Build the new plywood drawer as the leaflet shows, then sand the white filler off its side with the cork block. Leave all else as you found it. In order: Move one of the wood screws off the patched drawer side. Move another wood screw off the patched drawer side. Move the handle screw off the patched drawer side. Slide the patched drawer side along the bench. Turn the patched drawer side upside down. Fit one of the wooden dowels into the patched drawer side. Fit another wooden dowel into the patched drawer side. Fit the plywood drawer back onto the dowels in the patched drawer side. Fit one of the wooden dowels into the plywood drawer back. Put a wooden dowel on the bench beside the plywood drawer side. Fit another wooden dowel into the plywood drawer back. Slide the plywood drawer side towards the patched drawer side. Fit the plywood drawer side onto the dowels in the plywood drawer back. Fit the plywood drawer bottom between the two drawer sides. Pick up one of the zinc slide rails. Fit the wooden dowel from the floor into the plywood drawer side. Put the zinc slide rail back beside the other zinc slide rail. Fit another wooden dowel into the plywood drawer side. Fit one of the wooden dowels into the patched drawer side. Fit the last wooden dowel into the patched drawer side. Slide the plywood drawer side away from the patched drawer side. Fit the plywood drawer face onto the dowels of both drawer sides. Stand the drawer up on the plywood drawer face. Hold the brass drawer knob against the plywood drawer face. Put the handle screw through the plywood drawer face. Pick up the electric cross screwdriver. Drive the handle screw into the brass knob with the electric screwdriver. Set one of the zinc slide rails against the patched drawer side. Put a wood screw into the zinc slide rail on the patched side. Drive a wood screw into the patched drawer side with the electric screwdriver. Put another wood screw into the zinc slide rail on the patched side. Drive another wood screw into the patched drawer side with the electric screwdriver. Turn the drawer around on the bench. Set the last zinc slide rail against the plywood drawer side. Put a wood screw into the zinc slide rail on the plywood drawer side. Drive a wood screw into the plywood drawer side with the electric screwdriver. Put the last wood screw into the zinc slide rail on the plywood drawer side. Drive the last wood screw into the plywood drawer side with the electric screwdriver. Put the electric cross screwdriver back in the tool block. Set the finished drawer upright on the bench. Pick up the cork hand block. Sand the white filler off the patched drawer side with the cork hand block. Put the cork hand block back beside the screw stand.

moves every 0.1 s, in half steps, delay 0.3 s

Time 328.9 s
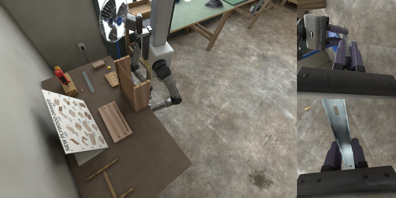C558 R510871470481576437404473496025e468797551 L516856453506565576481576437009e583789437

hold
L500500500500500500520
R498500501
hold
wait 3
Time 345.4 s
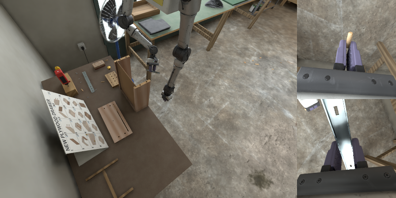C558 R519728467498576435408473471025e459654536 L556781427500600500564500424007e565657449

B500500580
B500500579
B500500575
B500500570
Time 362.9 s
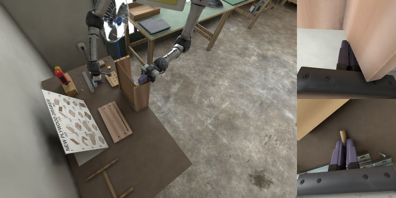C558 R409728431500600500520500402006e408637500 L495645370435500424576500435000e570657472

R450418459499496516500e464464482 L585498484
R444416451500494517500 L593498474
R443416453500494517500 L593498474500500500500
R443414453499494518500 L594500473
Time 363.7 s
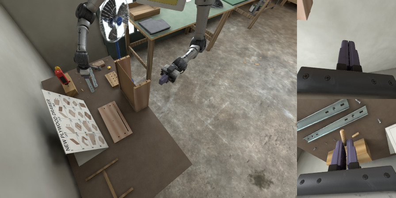C558 R392697418482598499525503403006e396624496 L525644368435501424576500435000e601654470

R444410461499496518500 L508500497
R448406466500496520500e478458474
R450406469501498519500
R452402476500500517500
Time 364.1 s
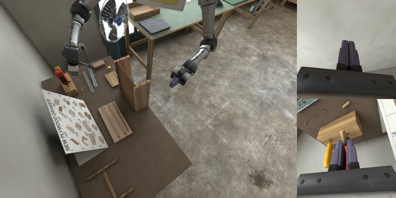C558 R380678408470595497528506404006e392618490 L538643364435500424576500435000e615649466

R455400479500502517500
R457398482500502520500
R459398485500502520500
R460396490500502520500
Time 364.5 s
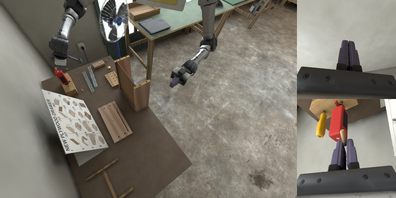C558 R369658402457590497529510405006e388609485 L537643364435500424576500435000e615650466

R461396491501504519500
R466394495500506520500e487456485
R470392497500506520500e486454488
R472390503500506520500
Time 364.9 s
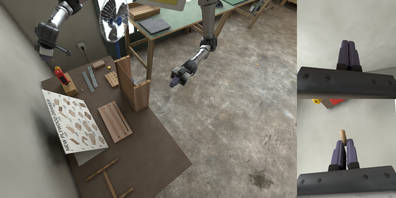C558 R360636398445583497526514404006e385601481 L537644364435500424576500435000e615650466

R478390504500506520500
R486390501497506522500
R493390498495506526500
R505390489491504529500
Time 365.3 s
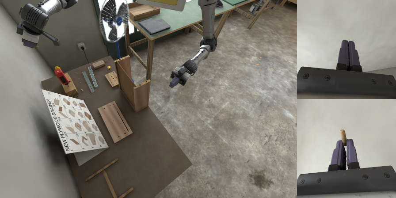C558 R354612398433574500519517403006e383592479 L537644364435500424576500435000e615650466

R515394479488500531500e501464477
R532408466485496533500e506470471
R552422457482494533500
R572446450481492531500
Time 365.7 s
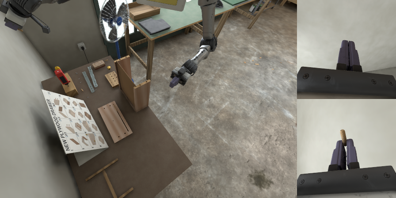C558 R352588397421561500512516402006e382585475 L537644364435500424576500435000e615650466

R585470447482490530500
R592492450482488526500
R596508455484488522500e529518459
R599522459485490516500e530518460
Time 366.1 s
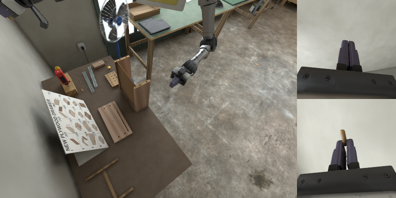C558 R363571389409540490514506401006e384581468 L537643364435500424576500435000e615650466

R598530465485490513500
R598536471485490511500
R599540477486488508500e544548465
R601542483486488505500e556572469
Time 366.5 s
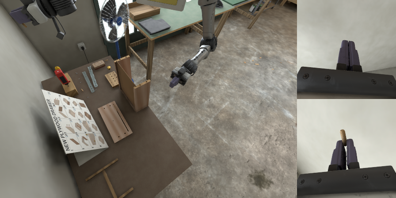C558 R383572379405522478521497402006e391584459 L537643364435500424576500435000e615650466

R601546488485490503500e567586473
R600546494484492502500e572586480
R598546498486492501500e571578485
R600548504487492499500e573574491
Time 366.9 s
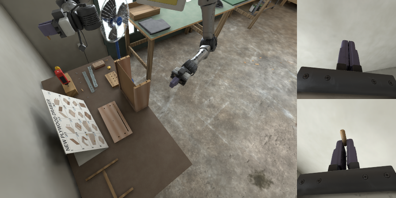C558 R405580374406514468530488405006e400595451 L537644364435500424576500435000e615650466

R600546508487492499500e572568497
R599544514486490498500e574566500
R599544517488490497500e584574510
R600542521488492497500e599580519
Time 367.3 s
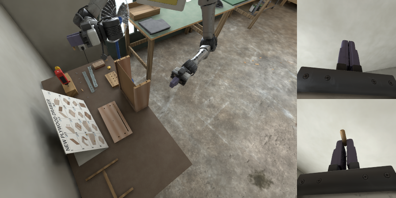C558 R426590373408510461536478409006e416612448 L537644364435500424576500435000e615650466

R601540523488492497500e607576528
R601538525490490497500e610572538
R602536527492488499500e610566546
R602536524495486504500e609558554
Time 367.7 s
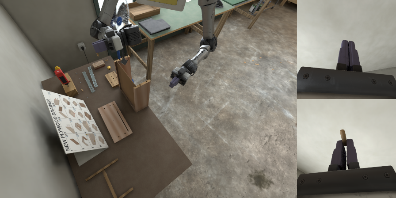C558 R448599377411508455541468415006e434628450 L537644364435500424576500435000e615650466

R603538521499484508500e600548558
R598546512504478519500e561532549
R591556503509470526500e518520534
R581570492516464528500
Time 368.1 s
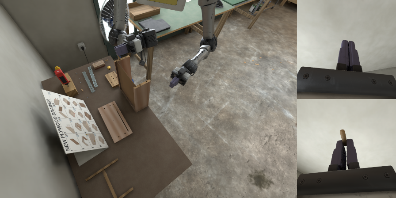C558 R469607382415505447548463420006e458642459 L537644364435500424576500435000e615650466

R576580489519460526500
R573588491519456523500
R565586494519458519500
R539556496513474511500e482502509
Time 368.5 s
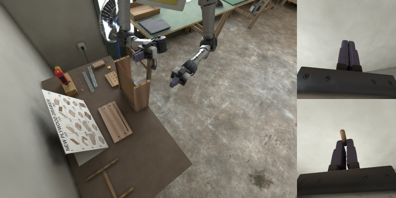C558 R489619384428496431568477430006e466647468 L537644364435500424576500435000e615650466

R513522498507490502500
hold
hold
hold
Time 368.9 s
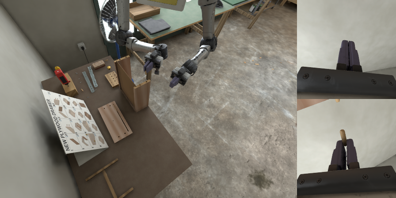C558 R503635383449497414586495449006e463649472 L537644365435500424576500435000e615650466

R499500498
hold
R499498498
R499498498
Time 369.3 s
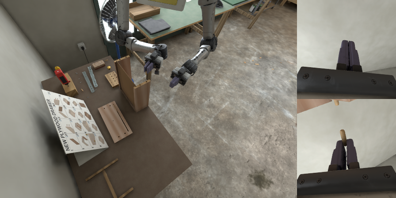C558 R503635382450498413587495450006e462649472 L537644364435500424576500435000e615649466

hold
hold
hold
R511522492504490505500
R519542481508484507500
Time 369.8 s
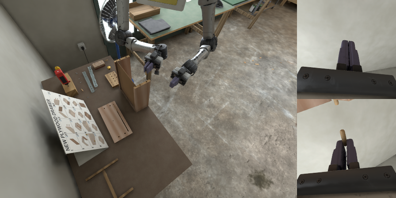C558 R503635382450498414586495450006e462649471 L537644364435500424576500435000e615649466

R508538474506488505500
R493522470
R490510480
hold
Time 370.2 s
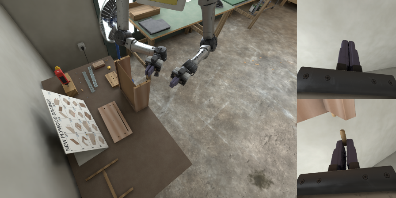C558 R505640379456499410590500456006e461649471 L537644364435500424576500435000e615649466

hold
hold
hold
hold
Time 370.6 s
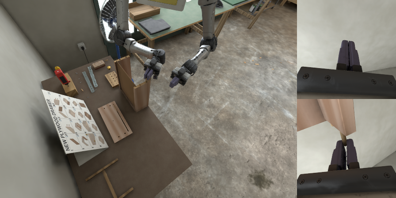C558 R504642376457500410590500457006e461648470 L537644364435500424576500435000e615649466

hold
R501500502
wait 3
R502500499498500501500
R503502500498500504500
R503506500
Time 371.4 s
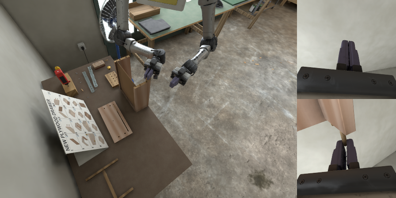C558 R504642376457500410590500457006e461648470 L537644364435500424576500435000e615649466

R500508500
R500510500
R500510500
R500508500
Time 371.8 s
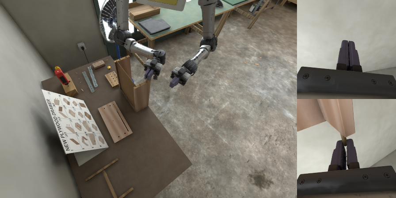C558 R504643376457498410590502457006e461648470 L537644364435500424576500435000e615649466

R500508500
hold
hold
hold
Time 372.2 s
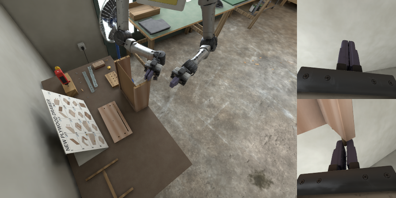C558 R504645376457498410590501457006e461648470 L537643364435500424576500435000e615649466

R499504498500500500510
R499504498500500500509
hold
hold
R500496500
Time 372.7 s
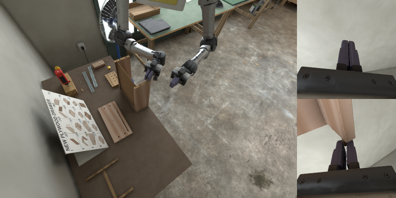C558 R504645376457497410590501457006e461648470 L537644364435500424576500435000e615649466

R500484500500500497500
R500474500502500496485
R498480494e495496489
R495492489
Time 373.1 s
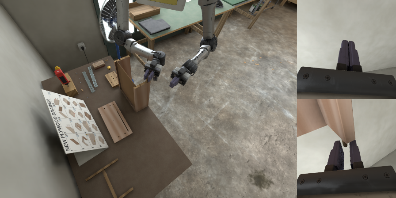C558 R504645376457498410590501457015e461648470 L537644364435500424576500435000e615649466

R492498486
R494500485
hold
hold
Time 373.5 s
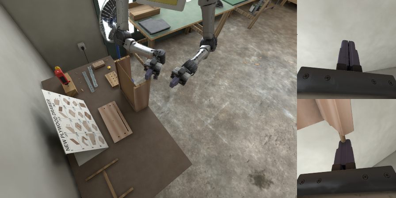C558 R503642375457499410590500457000e460648469 L537643364435500424576500435000e615650466

hold
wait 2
R500508500
R498518501
R498520501
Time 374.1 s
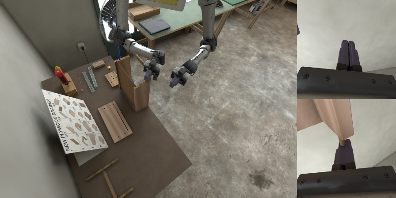C558 R503642373457499410590500457000e460647467 L537644364435500424576500435000e615650466

R498524501
R498528501
R498532504
hold
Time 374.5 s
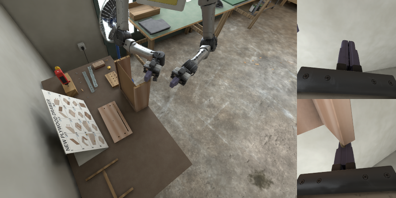C558 R503643373457499410590500457000e461647468 L537643364435500424576500435000e615650466

hold
hold
R498530507
R498536507
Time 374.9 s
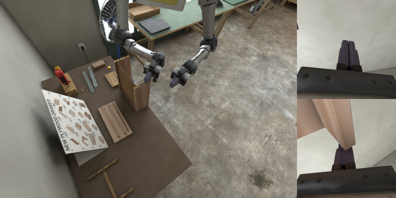C558 R503645373457498410590500457000e461647468 L537643364435500424576500435000e615650466

R496540508
R496542508
R494540509
hold
hold
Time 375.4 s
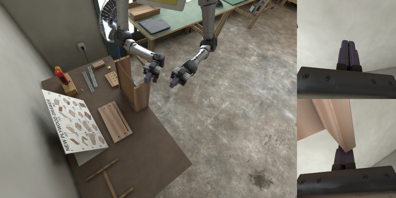C558 R503646373457497410590499457000e461648469 L537643364435500424576500435000e615650466

hold
R496540508
hold
R494542509
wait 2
R495528506
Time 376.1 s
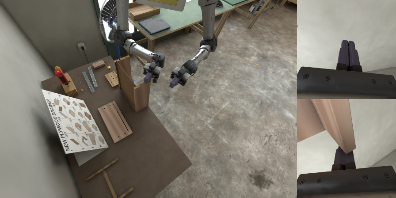C558 R503646373457496410590499457000e461648469 L537643364435500424576500435000e615650466

R496516505
R498502504
R500492503
R500490500502500499500e495494494
hold
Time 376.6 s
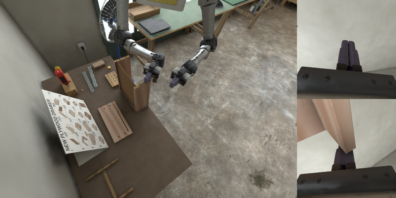C558 R503646373457498410590500457000e461648469 L537644364435500424576500435000e615650466

R499498498
hold
R501500502
R505496511
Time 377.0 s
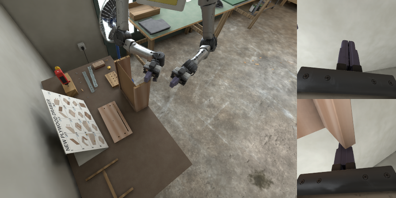C558 R503645373457500410590500457000e460647468 L537643364435500424576500435000e614650466

R512494526501498502530
R514500549508490507500
R512510571513480515500
R506526585522466526500e423512554
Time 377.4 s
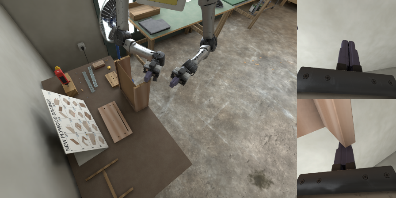C558 R503644374457500410590500457000e461648468 L537643364435500424576500435000e615650466

R496538592530456535500e396500554
R491544596534450540500e387488553
R492546600535448541500e390478546
R492548600535448541500e396470537
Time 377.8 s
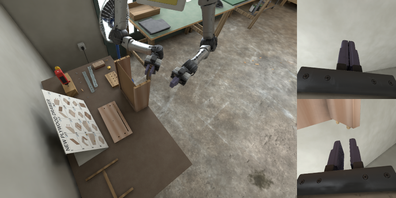C558 R506645385467504406594510467015e452650478 L538643364435500424576500435000e615650466

R492546600537448540500e403462527
R490548602537448540500e411456518
R490548604536448538500e423454510
R488548605536448538500e432454503
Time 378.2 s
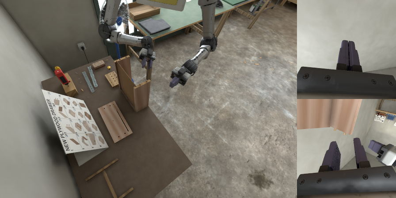C558 R504656409502526403589544514030e428646488 L537644364435500424576500435000e615650466

R487548604537448540500e444456494
R485548605535448541500e456460488
R487548607535448541500e467466482
R485548608537448540500e477474479
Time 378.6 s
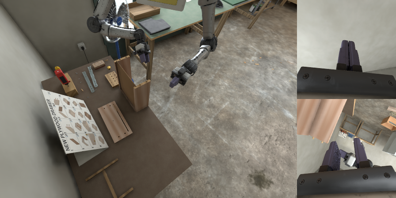C558 R502665432525554420560556556030e412637491 L537644364435500424576500435000e615650466

R482546607537450540500e488480477
R475546605538450542500e496486471
R465546595538448542500
R439546572537448540500
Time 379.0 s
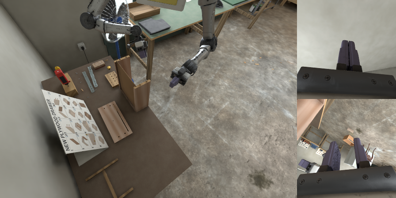C558 R499675455530580448516550585030e404630488 L537643364435500424576500435000e615650466

R412544550536452538500
R397544539529460533500
R397544536523468525500e460452500
R399544535513482515500e455452523
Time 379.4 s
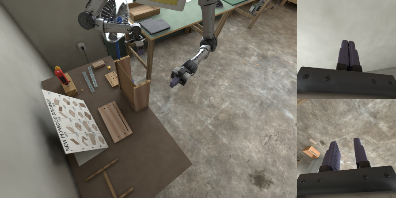C558 R491685475517597481471524593030e402626482 L538644364435500424576500435000e615650466

R401542531506492508500
R402542532
R404542531e455460578
R404542531
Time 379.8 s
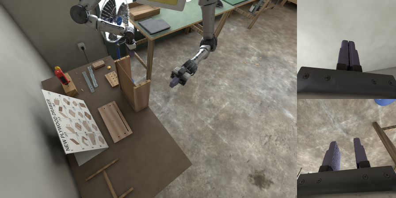C558 R470694482501600499447501585030e393616483 L538643364435500424576500435000e615649466

R403542534
R404542531
R404542531
R403540534e486474548
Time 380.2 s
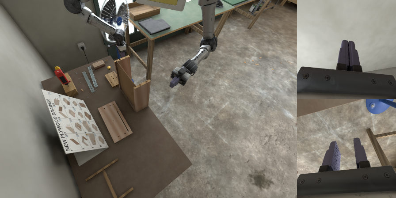C558 R449703489500600500446500584030e384607497 L537644364435500424576500435000e615649466

R408538533e490480544
R425532526
R446524515
R472512509
